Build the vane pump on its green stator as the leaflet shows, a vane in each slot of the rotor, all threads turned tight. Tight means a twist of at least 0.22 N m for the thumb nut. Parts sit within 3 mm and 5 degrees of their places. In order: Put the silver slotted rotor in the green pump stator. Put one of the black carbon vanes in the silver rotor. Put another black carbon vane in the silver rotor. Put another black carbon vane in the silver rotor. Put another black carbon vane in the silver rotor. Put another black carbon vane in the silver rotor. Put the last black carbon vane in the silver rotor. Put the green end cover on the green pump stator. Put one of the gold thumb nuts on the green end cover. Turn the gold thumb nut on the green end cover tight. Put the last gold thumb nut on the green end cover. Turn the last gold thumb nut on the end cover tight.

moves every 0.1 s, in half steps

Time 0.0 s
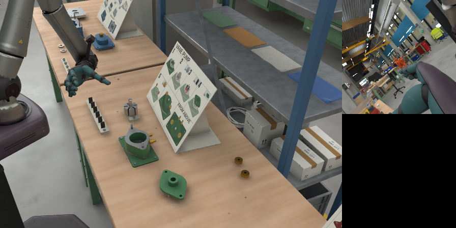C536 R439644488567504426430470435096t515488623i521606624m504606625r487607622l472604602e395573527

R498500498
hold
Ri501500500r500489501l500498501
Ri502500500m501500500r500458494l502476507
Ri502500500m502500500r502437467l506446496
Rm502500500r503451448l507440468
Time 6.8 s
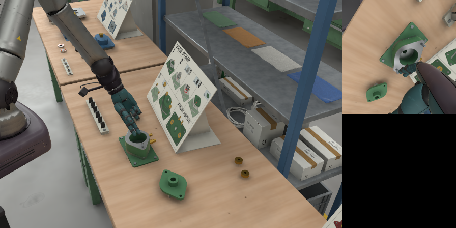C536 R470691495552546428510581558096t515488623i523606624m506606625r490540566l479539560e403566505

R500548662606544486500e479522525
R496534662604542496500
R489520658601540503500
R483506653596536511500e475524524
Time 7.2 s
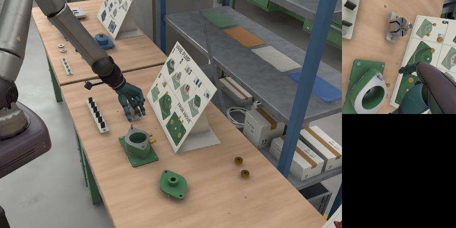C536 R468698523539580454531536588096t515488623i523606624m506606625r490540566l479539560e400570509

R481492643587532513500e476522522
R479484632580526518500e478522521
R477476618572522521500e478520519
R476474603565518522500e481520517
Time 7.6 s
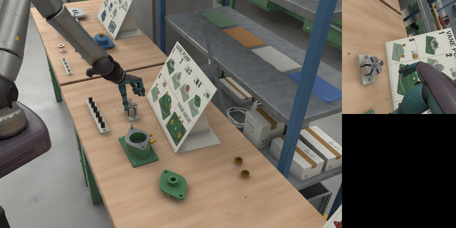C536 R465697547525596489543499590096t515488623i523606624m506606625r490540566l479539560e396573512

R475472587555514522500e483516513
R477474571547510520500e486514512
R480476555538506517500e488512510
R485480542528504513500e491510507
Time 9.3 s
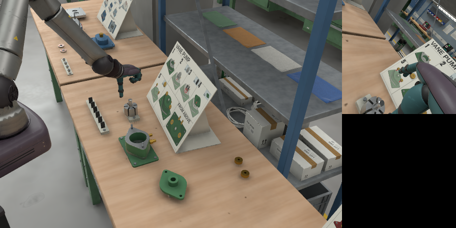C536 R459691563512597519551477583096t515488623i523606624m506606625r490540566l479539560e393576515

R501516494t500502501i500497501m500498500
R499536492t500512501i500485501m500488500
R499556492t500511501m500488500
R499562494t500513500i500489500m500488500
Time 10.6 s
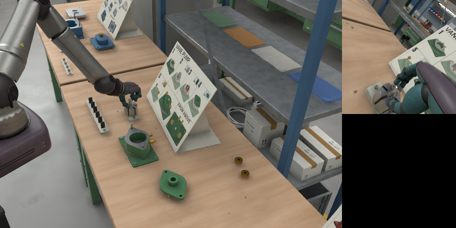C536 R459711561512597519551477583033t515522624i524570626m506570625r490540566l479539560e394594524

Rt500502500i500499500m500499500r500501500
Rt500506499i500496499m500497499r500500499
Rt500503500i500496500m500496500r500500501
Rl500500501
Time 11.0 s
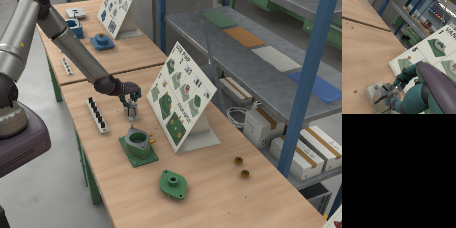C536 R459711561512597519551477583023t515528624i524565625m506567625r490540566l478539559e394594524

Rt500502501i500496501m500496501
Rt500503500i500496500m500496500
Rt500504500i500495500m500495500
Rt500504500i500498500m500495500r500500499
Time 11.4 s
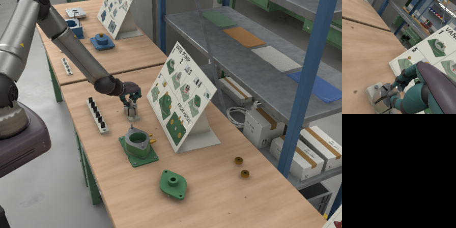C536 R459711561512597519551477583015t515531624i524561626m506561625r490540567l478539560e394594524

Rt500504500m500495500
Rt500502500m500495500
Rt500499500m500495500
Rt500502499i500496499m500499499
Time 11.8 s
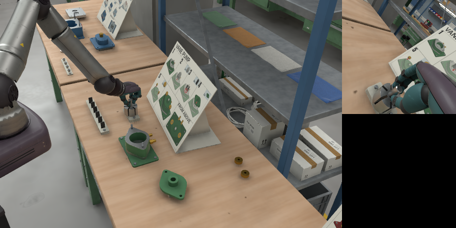C536 R459711561512597519551477583010t515533624i524561626m506556625r490540566l478539560e394593524

Rt501512496i499492497m500496497r500500499l501500498
Rt502520493i498489496m500493496r500500497
Ri498489496l501500497
Rr500500497
Ri497488496m499496498r500500497l501500497
Rr500500497
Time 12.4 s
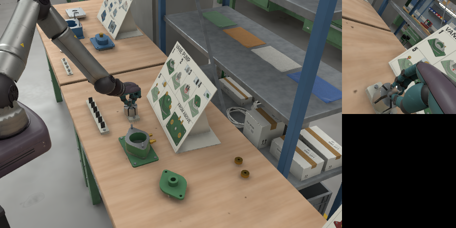C536 R459711561512597519551477583006t515535624i525560626m506553624r490540562l479539556e394594524

Rr500500497l500500498
R500496498r500500497l500500498
R500492498
R500486498r499501498l500501498
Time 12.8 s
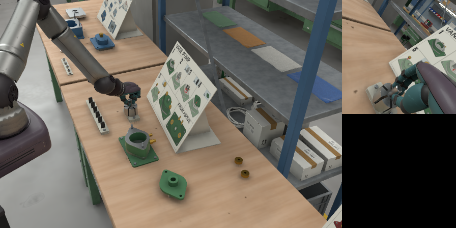C536 R459711561512597519551477583006t515536624i524561626m505553624r491540558l479539553e394593524

R500482498t503518493i498487495
R500482498t503520493i498485495m500496498
Rt504522492i497483494m500496498r500501499l500501499
Rt505522491i496483493
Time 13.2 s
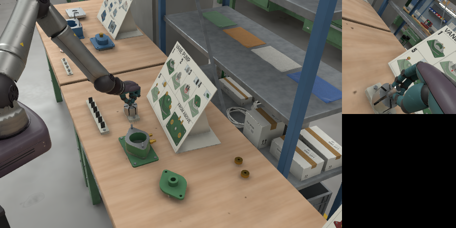C536 R459709561512597519551478583002t513538623i525561626m505550622r490541557l478541552e394592523

Rt506522491i496480492m500497499r500502499l500501499
Ri496479492
hold
hold
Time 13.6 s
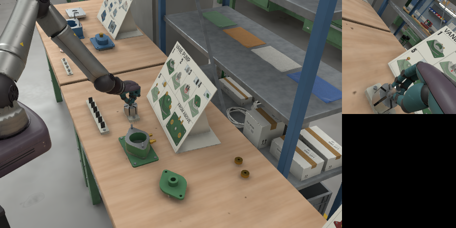C536 R459709561512597519551477583002t513538623i525561626m505549622r490542556l478542551e394592523

R500498498
R500502498t508522491m500499500
R498506498
R498506498
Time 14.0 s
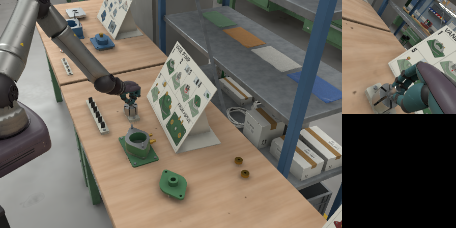C536 R459710561512597519551477583002t513538623i524561627m505549623r490542556l478542551e394592523

R498506498
hold
Ri496479491
hold
Rt509523490m501500500
hold
Rt505512496i498489496
Rt499500500i499500500
Rt500498500i500502500m499502500
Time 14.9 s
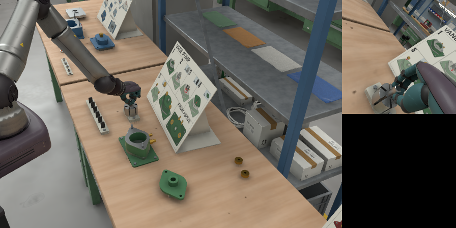C536 R460710561512597519551477583003t513537623i525561626m506549623r490542556l478542551e394593523

Rt500496500i499504500m499504500
Rt501490500i500509499m500516502r500499502l500499501
Rt502487500i499508499m500522502r500497503l500499504
Rt502491501i499504500m500522502r500499506l500499503
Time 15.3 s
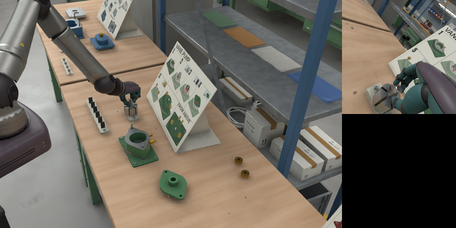C536 R459710562512597520551477583024t513527624i524569626m506563624r490541558l478541553e394593523

Rt501497501m501508502r500499504l501499505
Ri500499500m501499501l501500503
R501500496r500500502l500500503
Rr500500502l500500502
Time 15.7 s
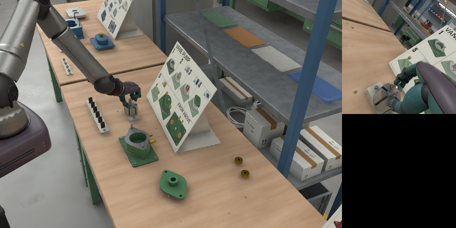C536 R459711561512597519551477583031t514524625i524569626m506570625r490540562l478540557e394593524

Rr500500502
Rr500500502
Rr500500502
Rl501499501
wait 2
R498498500500498500500
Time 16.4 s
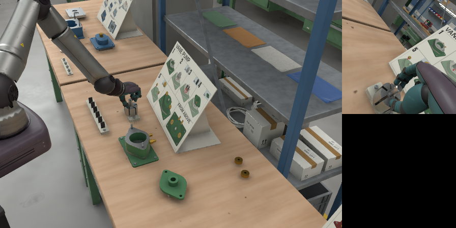C536 R459711561512597519551477583030t514524625i524569626m506570625r490540566l479539560e394593524

R498498500500494500500
R498496502502492500500
R500496500502492500500
R500496500500494500500
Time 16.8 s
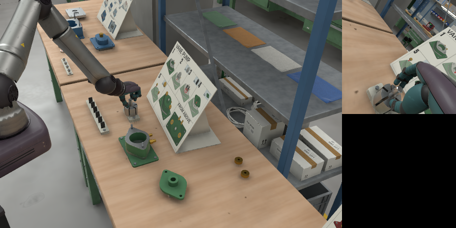C536 R459710562511597520548477585030t514524625i524569626m506570625r490540566l479539560e395593523

R500498498500496500500
hold
hold
hold
Rt501506500i500494500m500495500
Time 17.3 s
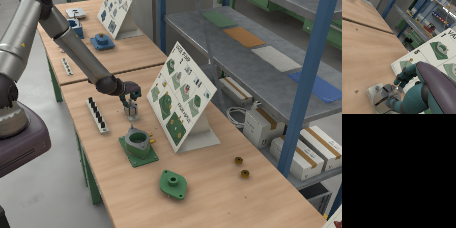C536 R459710562511597520547477585030t515524625i524569626m506569625r490540566l479539560e396593523

hold
Rt500506500i500494500m500495500
Rt500505500i500493500m500495500
Rt500505500i500494500m500495500
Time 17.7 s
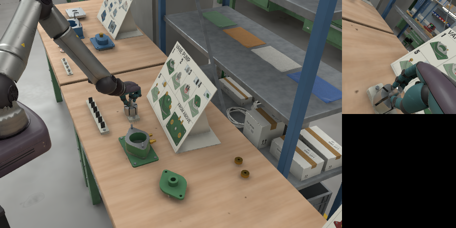C536 R459710562511597520547477585015t515532625i524561626m506562625r490540566l479539560e396593523

Rt500505500i500493500m500495500
Rt500501499i500498499m500495500
Rm500497500
Rt501513496i498492497m500495497r500500499l500500499
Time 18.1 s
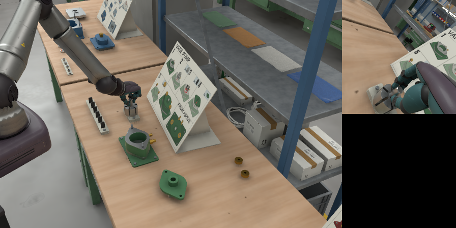C536 R459710562511597520547477585012t515532625i524559626m506559626r490540566l479539560e396593523

Rt502523492i497487496m499492495r500500497l500500497
Rt502523492m499492495l501500497
Rt502521493r500500497
Ri498487495m500492496r500500497l501501497
hold
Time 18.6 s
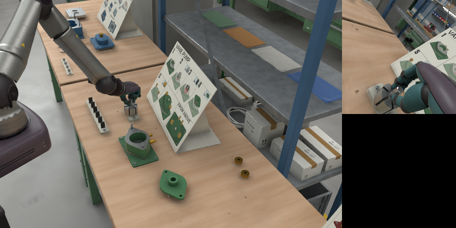C536 R459711562511597520547477585008t515535624i525557626m506558625r490540561l479540555e396593523

Rr500500497l500500498
Rr500500497l500500498
R500494498
R500490498
R500486498r500501498l500501499
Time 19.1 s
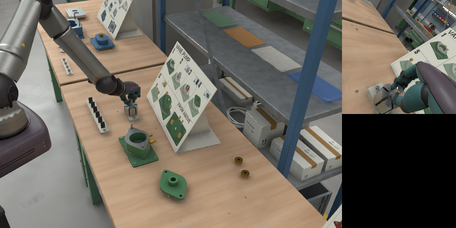C536 R459710562511597520547477585008t515535624i525557626m506558625r491540558l479540553e396593523

R500482498t503523491i496487495m499490495
R500482498t504526489i496486494m499489494l500501499
Rt504529488i495485494m499488494r499502499l500501499
Rm500488494
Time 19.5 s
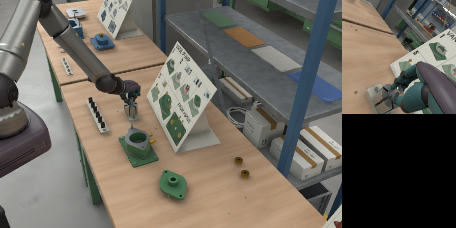C536 R459709562511597520547477585007t514536624i524557626m505558625r490542556l478541551e396591523

R500488498
Rt504527488i497483493r500501499
hold
R500490498
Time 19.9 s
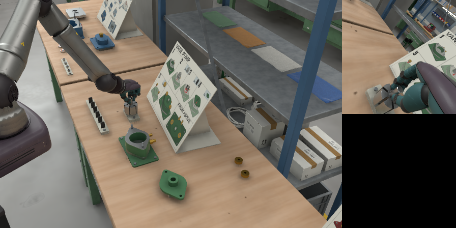C536 R459708562511597520547477585006t515536624i526556626m506558625r490543556l478542551e396591522

R500484498
R499472496
R499456492
R503444482502504500500e491458480
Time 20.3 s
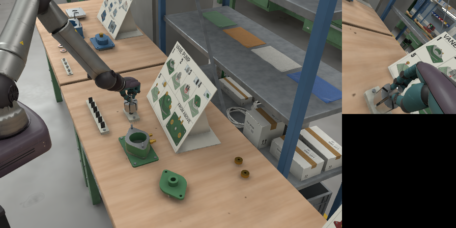C536 R459704562511597520547477585006t514536624i526556626m506558625r490543556l478542551e395588521

R508444455500510500500t505528488i494485493
R515448425500518500500
R522454396500526500500
R525458379500530500500
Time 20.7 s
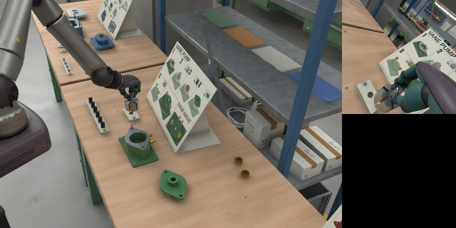C536 R461696550513597519556477580007t515536624i524557626m506558625r490543556l478542551e394580517

R527462369500532500500e502470478
R528466365500532500500
R528472361500532500500
R528478361500534500500
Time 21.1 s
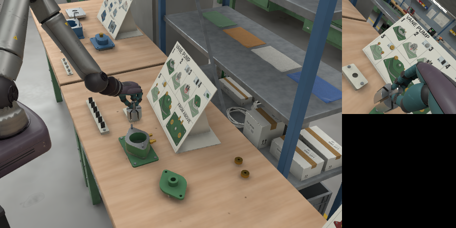C536 R466692528516597516569477568007t515536624i524557626m506558625r490543556l478542551e395575514

R528484365500532500500
R526490377500530500500e531506497
R518508408500522500500e529524509
R510524443500514500500e523540518
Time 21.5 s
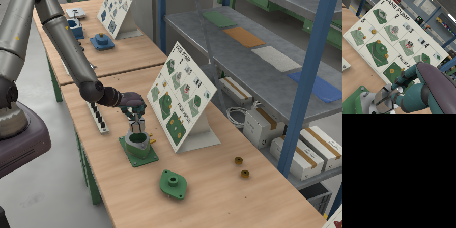C536 R470692509519597514579477556007t515536624i524557626m506558625r490543556l478542551e400576513

R504524474e518534515
R500514488e511520508
hold
hold
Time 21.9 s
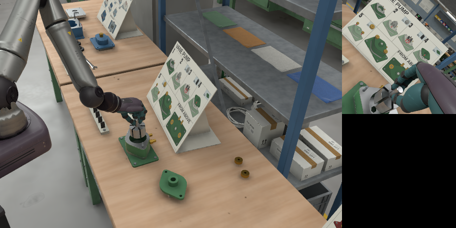C536 R470695507519597513580477555007t515536624i524557626m506558625r490543556l478542551e402580516

hold
hold
R499502496497498504500
R497510495497498506500
R497528495497498506500
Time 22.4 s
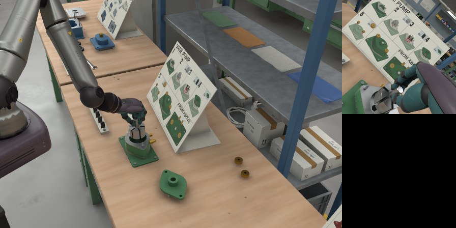C536 R470696507518598512580478556007t515536624i524557626m506558625r490543556l478542551e403580516

R499540496
R499546496
R498542498
R498534498
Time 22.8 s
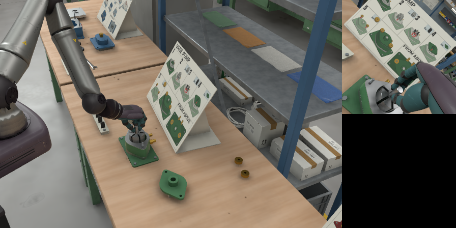C536 R470704507516598512580480556007t515536624i524557626m506558625r490543556l478542551e406587519

R500524498
R501520496
R501516496
hold
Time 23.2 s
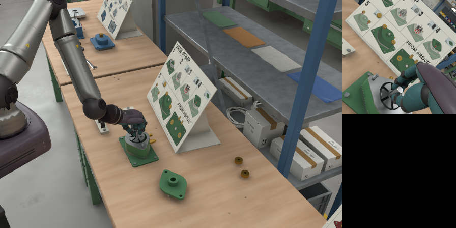C536 R470708507516598512580480556007t515536624i524557626m506558625r490543556l478542551e408592521

R498502498
hold
hold
hold
hold
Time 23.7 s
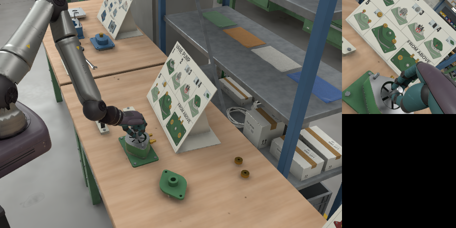C536 R470709507516598512580480556007t515536624i524557626m506558625r490543556l478542551e408593521

R500500498t504522492i497487495m500491496
Rt501507498i499495499m500497499
Rt500499500i500501500m500501500
Rt500497500i500503500m500503500
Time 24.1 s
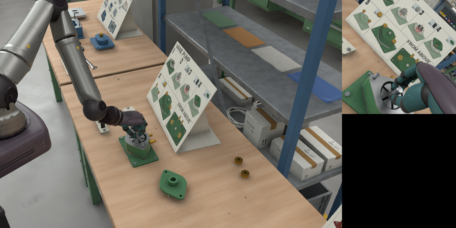C536 R470709507516598512580480556009t515534625i525558626m506559625r490543556l478542551e408593521

Rt500495500i500505500m500505500
Rt500489500i499513499m500513500r500500503l500500503
Rt500491500i499511499r500499503l500499503
Rt500495499i499506499m500505500r500498507l501498506
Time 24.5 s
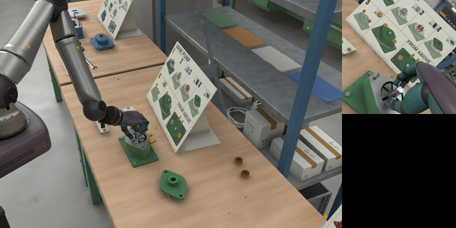C536 R470709507516598512580480556032t514524625i524570625m506572625r490542559l478541554e408594521

Rm500499500r500499503l500499503
Ri500499500r500500502l500500503
R500494498r500500502l500500502e496498499
R500478498i500499500e491480494
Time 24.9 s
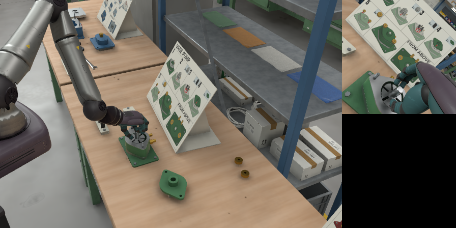C536 R470709507516598512580480556031t515524624i524570625m506570625r490541563l478540558e408593521

R500458498t500500501r500500502e486458485
R500444498r500500502l500500501e484442477
R501444496e484440475
R499460496e487458481
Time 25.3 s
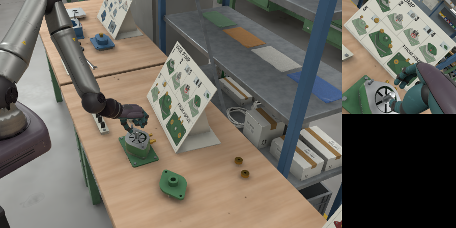C536 R470701507516598512580480556031t515524625i523569625m506570625r490541565l478540559e406586518

Rr500499501l501499501e494478489
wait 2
R500498498
hold
Rt500499500i500502501m500499500
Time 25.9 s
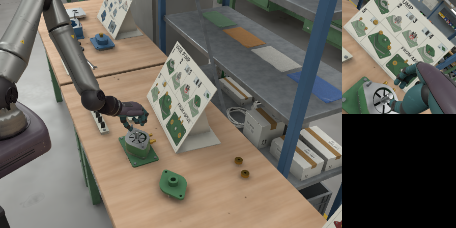C536 R470699507516598512580480556031t515524625i523569625m506570625r490540566l479539560e405583517

Rt500492501i499511502m500492496
Rt500479502i496523502m499481479
Rt501470499i496529499m500476460
Rt501473497i494524496m501485459
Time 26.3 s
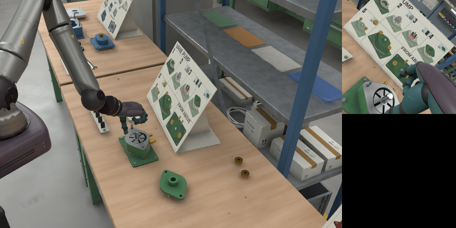C536 R470699507516598512580480556057t515499626i520598627m505545593r490540566l479539560e405583517

Ri495513496m501495477
Rm500498491
Rm500500495
Rm500500496
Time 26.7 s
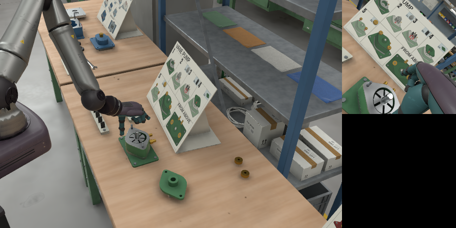C536 R470699507516598512580480556071t515488623i515604624m506543576r490540566l479539560e405583517

R498500500500498500500t500511501i500493501
R491500505500492500500t500517501i500488501
R482502511498482498500i500489500
R473502518497474495500t500512500i500494499
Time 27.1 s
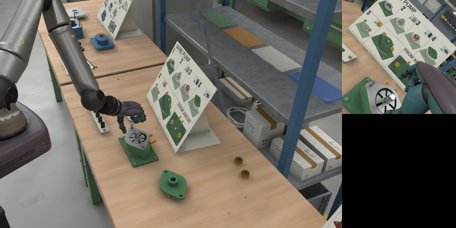C536 R468700508516598512577480561048t516504624i516590626m506543575r490540566l479539560e405583517

R466504522495466491500t499515500i499492499e477520516
R463504526493462491500t500515500i500489500e475522516
R461506528493460491500t500512500i500489500e475522516
R460506530495460491500t500509500i500488500e477518514
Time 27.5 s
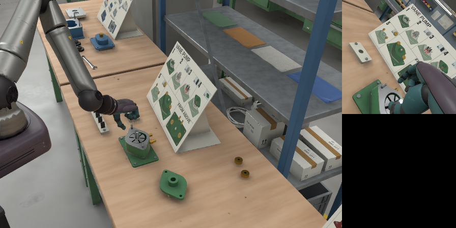C536 R462700513518598512561479576026t515520624i515579626m506543575r490540566l479539560e401586519

R458506529495460491500t500508500i500488500e478520512
R459506527495458491500t500508500i500488500e478518512
R461506528495458491500t501500500i500496500e480518511
R461508528495460491500t501507498i501491498m500500499r500500499l500500499e478520510
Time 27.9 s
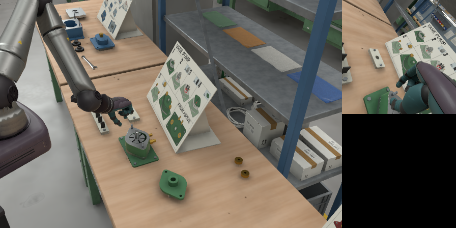C536 R455702518521597514540479589014t515527624i515567626m506543574r490540566l479539560e397589521

R461510528495460491500t500503500i500494500m500501500r500501500l500500499e476520512
R458512529493460491500i500496500r500500501l500501500
R459512527493460491500t499501501r500500501l500500501
R461514528493460491500t500507498i501492498m500500499r500500499l500500499
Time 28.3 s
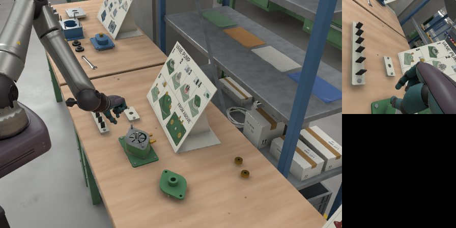C536 R449704523523596515518481597007t515531624i516562625m506544574r490540566l479539560e392592523

R461514528495460493500t502517494i503482494m500500497r500500497l500500497
R461516528495458493500t500505499i500496499m500499500r500500499l500500499
R461518528495458491500t499494502i498508502r500500501l500500501e474526510
R461518528495458491500i498510503m500500502e468526511
